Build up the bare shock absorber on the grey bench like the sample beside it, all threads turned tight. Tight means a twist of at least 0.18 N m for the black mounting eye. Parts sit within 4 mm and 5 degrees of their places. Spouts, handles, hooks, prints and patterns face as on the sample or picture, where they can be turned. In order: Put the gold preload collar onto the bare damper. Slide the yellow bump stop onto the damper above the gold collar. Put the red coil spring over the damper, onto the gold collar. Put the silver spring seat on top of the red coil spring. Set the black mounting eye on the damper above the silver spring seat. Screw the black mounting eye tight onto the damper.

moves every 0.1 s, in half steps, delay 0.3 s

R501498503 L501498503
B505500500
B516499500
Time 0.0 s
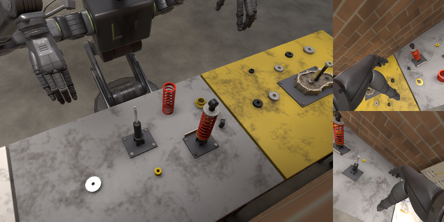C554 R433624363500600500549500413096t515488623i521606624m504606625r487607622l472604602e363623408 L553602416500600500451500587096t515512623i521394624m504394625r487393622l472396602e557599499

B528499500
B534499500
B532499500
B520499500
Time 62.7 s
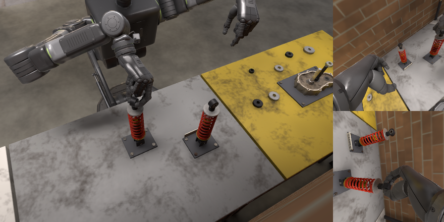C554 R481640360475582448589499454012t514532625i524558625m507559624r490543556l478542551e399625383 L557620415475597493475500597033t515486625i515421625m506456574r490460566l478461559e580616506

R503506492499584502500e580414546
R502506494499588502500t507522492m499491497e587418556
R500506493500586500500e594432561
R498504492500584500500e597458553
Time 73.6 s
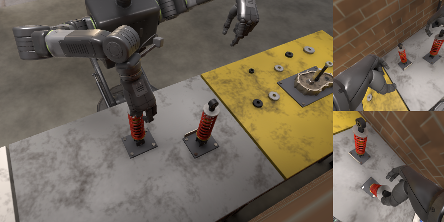C554 R486643357482595524558530424058t512507624i524580626m506580626r490540566l479539560e409610390 L557619415475597494475500597033t515486625i515421625m506456574r490460566l478461559e580616506

Rt497519499
Rt497510499
Rt497500500
Rt498495501
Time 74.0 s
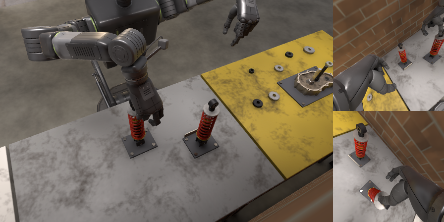C554 R490643353481596522561529426053t520512625i524580626m506580626r490540566l479539560e414611389 L558620415475597493475500597033t515486625i515421625m506456574r490460566l478461559e580616506

Rt498493501
R498498496t498492501
R493498488t498491500
R487498484t497492500e502500501
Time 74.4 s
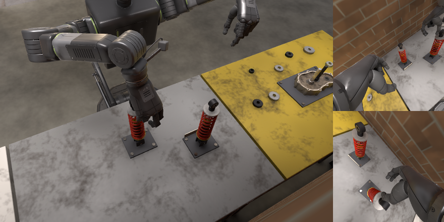C554 R490643353481596523561529426044t517521624i524580626m506580626r490540566l479539560e414611389 L558620415475597493475500597033t515486625i515421625m506456574r490460566l478461559e581616506

R479498481t496492500
R480498487t496493500
hold
Rt499499500
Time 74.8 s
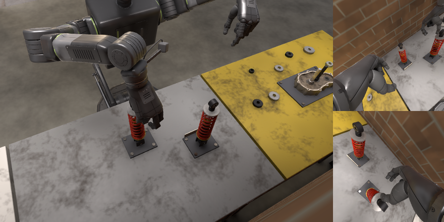C554 R489643351481596523561530426049t517516624i524580626m506580626r490540566l479539560e414611389 L558620415475597493475500597033t515486625i515421625m506456574r490460566l478461559e581616506

hold
Rt500501500
R500498500t501501500
R507498493t501502500
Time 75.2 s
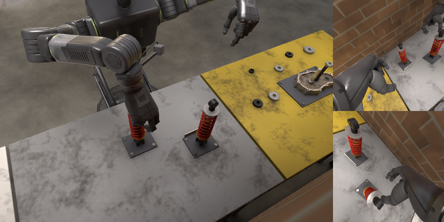C554 R487643349481596523561530426053t514511625i524580626m506580626r490540566l479539560e413611389 L557619415475597493475500597033t515486625i515421625m506456574r490460566l478461559e580616506

R511498488t501502500
R491498484498500499500t501502500
R463496487495500497500
R443492503493500493500
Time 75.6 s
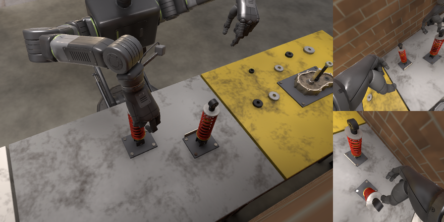C554 R488643348481596523561530426052t514513625i524580626m506580626r490540566l479539560e414611389 L557620415475597493475500597033t515486625i515421625m506456574r490460566l478461559e580616506

R441490523489500491500
R457490543485500487500
R477488557481500485500t500502500i500498500m500498500
R498488561477500480500t501506499i500497499m500497499e434494519
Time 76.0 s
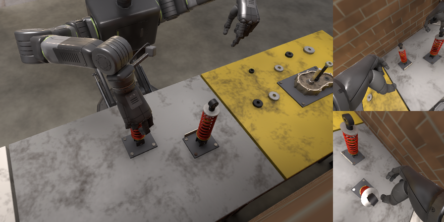C554 R481643346484597519562525425051t515514625i524580626m506580626r490540566l479539560e408612388 L558620415475597494475500597033t515486625i515421625m506456574r490460566l478461559e580616506

R513488557476500479500t500502500i500498500m500498500
R513490538483500486500
hold
hold
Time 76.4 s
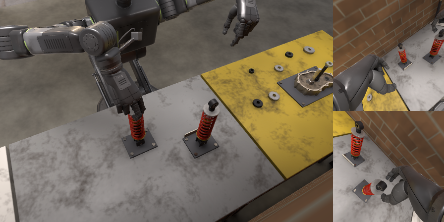C554 R478641357496600505563506423045t515518624i524577625m506578625r490540566l479539560e392611391 L557619415475597493475500597033t515486625i515421625m506456574r490460566l478461559e580616506

hold
hold
hold
R498496503500532500500
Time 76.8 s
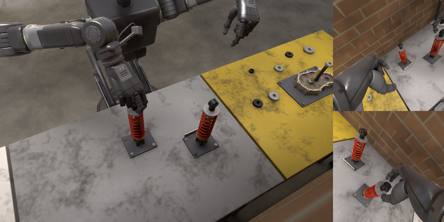C554 R480640359500600500563500423046t515516625i524577626m506577626r490540566l479539560e388611393 L558620415475597494475500597033t515486625i515421625m506456574r490460566l478461559e581616506

R501496503500564500500
R502496504500580500500
R501498503500582500500t500502500i500497500m500497500e559454520
R497498501500582500500t500505500i500494500m500495500
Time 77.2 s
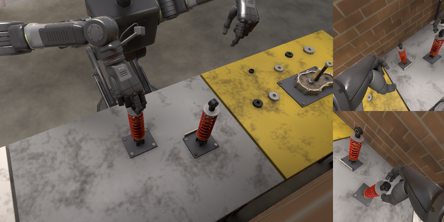C554 R480640359500600500552500415046t515516625i524577626m506577626r490540566l479539560e389610393 L557620415475597494475500597033t515486625i515421625m506456574r490460566l478461559e581616506

R497496501498578499500i500494500m500495500
R499498502498550499500t500505500i500494500m500495500
Rt500505500i500494500m500495500
R497498501i500494500m500495500
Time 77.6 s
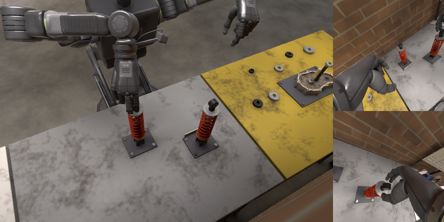C554 R480640360500600500497500400039t515519625i524573626m506574626r490540566l479539560e400601397 L558620415475597493475500597033t515486625i515421625m506456574r490460566l478461559e580615506

Rt500505500i500494500m500495500
Rt500505500i500494500m501500500
Rt500505500i500494500
Rt500505500i500493500
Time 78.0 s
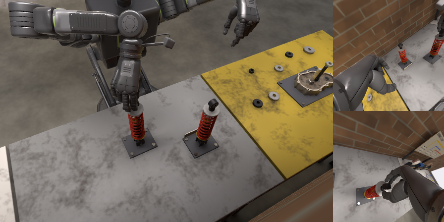C554 R480640360500600500482500402027t515525625i524565626m506568626r490540566l479539560e406598398 L558620415475597494475500597033t515486625i515421625m506456574r490460566l478461559e580616506

R497498501500502500500t500500499i500493500
R497498501500508500500t501505499i499496499m499496499
R499498502500518500500t502515496i498493497m499492498r500500498l500500498
R499498502500540500500t502523493i498490495m499489496r500500497
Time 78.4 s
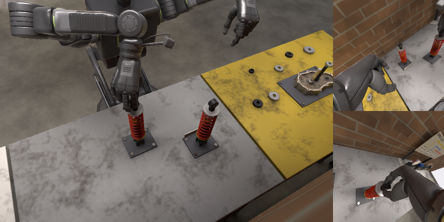C554 R480640360500600500482500402020t515529625i524559627m507569626r490540566l479539560e406598398 L558620415475597493475500597033t515486625i515421625m506456574r490460566l478461559e580616506

R499498502500560500500t503524492i498489495m500489496r500500497l501500497
R499498502500572500500t505521493i498491496m500490496r500500497e572490515
R499498502500574500500t509521492i498490496m500490496r500500497l501501497
R497496501500574500500r500500497
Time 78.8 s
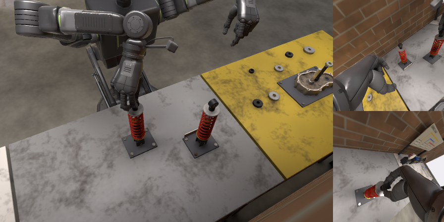C554 R480640360500600500463500407015t511531624i524557625m506566625r490540564l479539558e410598399 L557620415475597493475500597033t515486625i515421625m506456574r490460566l478461559e580616506

R494498501500574500500t512521493r500500497l500500498e573502513
R494498501499574502500t513520493i497491496r500501497l500500498e579490534
R494498501499570502500t515522493i496490497m499487496l500500498e584486547
R496496502500544500500e559492535
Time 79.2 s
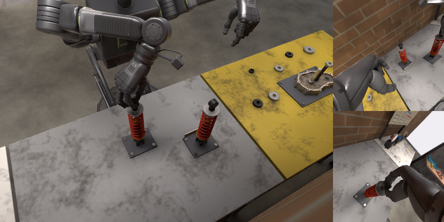C554 R480640360500600500422500438013t508533623i525556625m507567625r490540560l479540555e424597401 L558620415475597493475500597033t515486625i515421625m506456574r490460566l478461559e580616506

Rt517523492i497490496m499487495r499501499l500501499
R493498503t519522492i497489495m499485494l500501499
R493498503500502500500
Rt519523492i496488495m499485494r500501499l500501499
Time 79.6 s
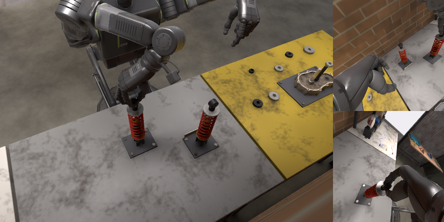C554 R481640359500600500404500472012t507534623i524555625m507567626r490541557l479540552e438595408 L558620415475597494475500597033t515486625i515421625m506456574r490460566l478461559e581616506

hold
R494498501501496498500t510512498i498494498m499492498
R494498501501484498500t499500500i500501500m501500500r500499501l500499501e485502490
R494498501502474501500t500499500m500501500e474504485
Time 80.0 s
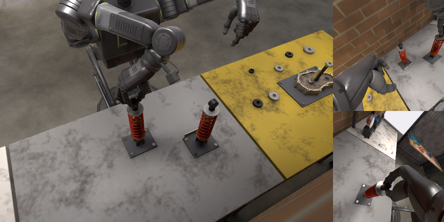C554 R480640360500600499404499473012t507534623i525554625m506567625r490542556l478541551e438594409 L558620415475597493475500597033t515486625i515421625m506456574r490460566l478461559e580615506

R494498501502472501500t500499500i500502500m500502500e472506481
R496496502500472500500t501499500i500502500m500502500
R496496502500470500500t501498500i500502500m500503500
R496496502500468500500t504492500i501513500m500508500r500500502l501500502
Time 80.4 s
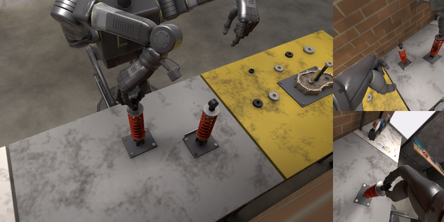C554 R480640360499600500408499461016t506531624i525556626m506568626r490541557l478541552e435594408 L558620415475597493475500597033t515486625i515421625m506456574r490460566l478461559e580616506

R496496502500470500500t506487500i500520498m500512499
R497498501501476498500t505488501i498520499r500499506l501499505
Rt504493501i498510500m500503500r500500504
Ri498501501m500498500r500500502l500499504
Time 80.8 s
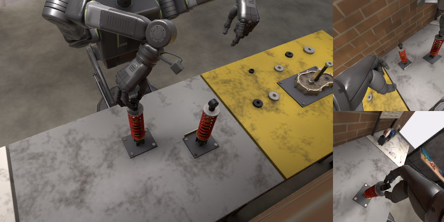C554 R480640360499600500418499443029t509526624i526565625m506574626r490541558l478540553e429593406 L558620415475597493475500597033t515486625i515421625m506456574r490460566l478461559e580616506

Rm500496500r500500502
Rr500500502
Rm500499500r500500502l501500501
Rr500500502
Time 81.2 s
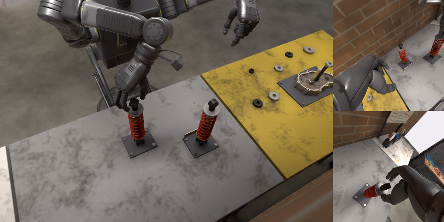C554 R480640360500600500423500436047t514516625i524578625m506579625r490541563l478539558e426592406 L558620415475597494475500597033t515486625i515421625m506456574r490460566l478461559e580616506

hold
R496498499
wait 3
R496500502500470500500t501505500i500495500m500495500
R496502502500446500500
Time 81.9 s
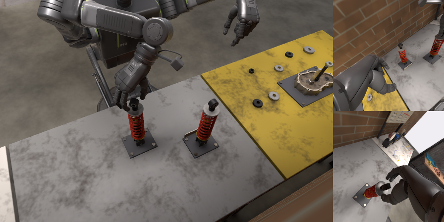C554 R480640360500600500423500437046t514516625i523577625m506577625r490540566l479539560e426592406 L558620415475597493475500597033t515486625i515421625m506456574r490460566l478461559e580616506

R494500501498456499500t500506500i500495500m500495500
Rt500505500i500495500m500495500
Rt500505500i500495500m500495500
Rt500505500i500495500m500495500
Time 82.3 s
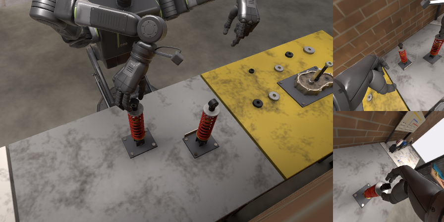C554 R480640360500600500439500421038t515520625i523573625m506573625r490540566l479539560e421592406 L558620415475597493475500597033t515486625i515421625m506456574r490460566l478461559e580616506

Rt500505500i500495500m500495500
Rt500506500i500495500m500495500
Rt500506500i500495500m500501500
R499498502500502500500t500500499i500495500m500501499
